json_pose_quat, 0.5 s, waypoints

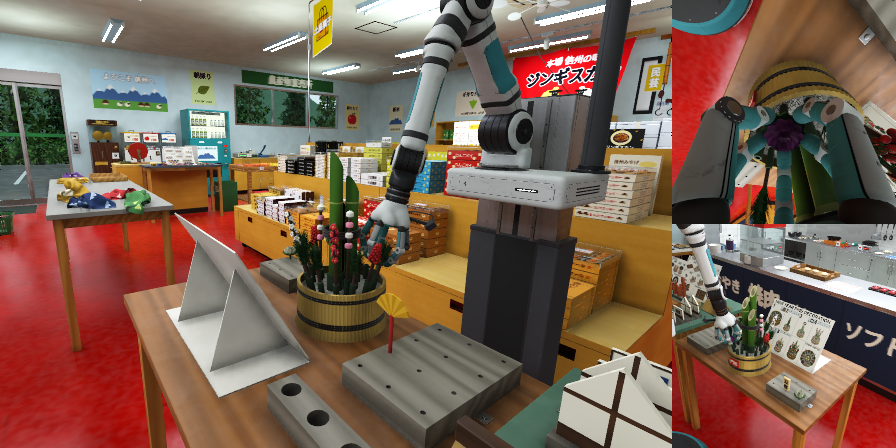R 455 -76 905, 21 -11 -97, 91 -34 24, 41, tips 0 -30 145, 29 -10 145, 17 23 145, -16 23 145, -28 -9 146. Base. Camera 1084 580 1190, -58 -78 -22, -80 59 2
{"arm": {"position": [0.455, -0.076, 0.905], "rotation": [0.108, 0.818, 0.563, 0.055], "gripper": 0.041, "thumb": [0.000, -0.030, 0.145], "index": [0.029, -0.010, 0.145], "middle": [0.017, 0.023, 0.145], "ring": [-0.016, 0.023, 0.145], "little": [-0.028, -0.009, 0.146]}, "base": [0.000, 0.000, 0.000]}

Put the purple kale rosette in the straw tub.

{"arm": {"position": [0.455, -0.075, 0.904], "rotation": [0.107, 0.818, 0.563, 0.055], "gripper": 0.043, "thumb": [0.000, -0.031, 0.144], "index": [0.029, -0.009, 0.145], "middle": [0.017, 0.024, 0.145], "little": [-0.028, -0.009, 0.145]}}
